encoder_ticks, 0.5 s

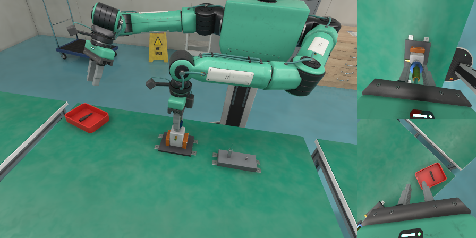R joints 71 72 -54 103 -113 94 51, 606 -517 208, 37 -19 -91, -45 -90 1, 30. L joints 85 -13 -82 58 81 -95 165, 602 -203 111, 1 0 -100, -100 -8 0, 31. Torso joints 559. Camera 1136 -44 580, -74 -22 -63, -32 95 4
2854,2864,1434,3215,766,3116,2628,30,3019,1902,1115,2712,2969,969,3927,31,559

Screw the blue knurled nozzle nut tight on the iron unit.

2853,2864,1434,3215,766,3115,2628,30,3027,1903,1101,2713,2986,978,3605,19,560
